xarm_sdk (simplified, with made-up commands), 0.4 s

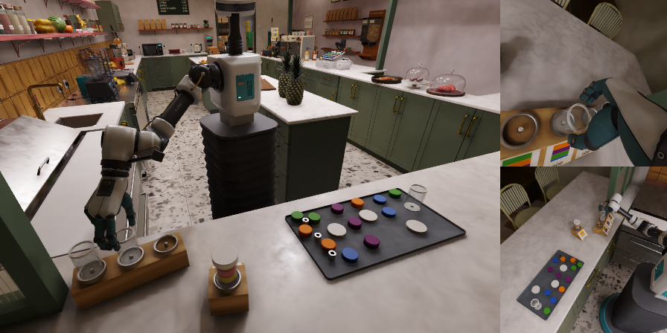R 503 -583 155, 0 -1 -100, 81 -59 1, 65, tips 15 7 124, 24 86 126, 6 87 125, -10 41 63, -22 40 57. Base. Camera 1053 -527 580, -77 42 -48, 49 87 -2
arm.set_servo_cartesian([503.3, -582.8, 154.9, 179.7, 0.2, 53.9])
arm.set_gripper_position(574)
arm.move_thumb(15.1, 6.6, 124.4)
arm.move_index(24.0, 86.3, 125.5)
arm.move_middle(6.1, 86.6, 125.4)
arm.move_ring(-9.9, 40.6, 63.1)
arm.move_little(-21.8, 39.7, 56.6)
base.move(0.0, 0.0, 0.0)

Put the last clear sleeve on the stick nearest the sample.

arm.set_servo_cartesian([517.1, -570.0, 201.1, 180.1, -0.1, 54.4])
arm.set_gripper_position(575)
arm.move_thumb(15.2, 6.7, 124.4)
arm.move_index(24.1, 86.4, 125.5)
arm.move_middle(6.1, 86.7, 125.4)
arm.move_ring(-9.9, 40.6, 65.1)
arm.move_little(-21.8, 39.7, 58.6)
